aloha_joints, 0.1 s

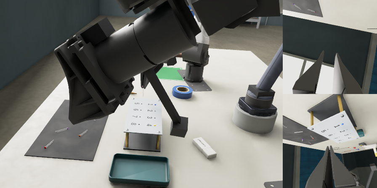R joints 47 -14 131 20 85 -8, 284 -48 98, 40 56 -72, -83 56 -3, 3. L joints 12 -15 125 15 79 -2, 419 190 157, 74 -36 -56, 38 92 -8, 24. Camera 389 525 350, -15 -89 -43, -99 15 5
[0.216, -0.262, 2.187, 0.259, 1.380, -0.040, 0.32, 0.818, -0.251, 2.286, 0.344, 1.482, -0.141, 0.04]

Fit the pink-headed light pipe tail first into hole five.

[0.216, -0.262, 2.187, 0.259, 1.380, -0.040, 0.32, 0.818, -0.231, 2.284, 0.344, 1.482, -0.145, 0.00]
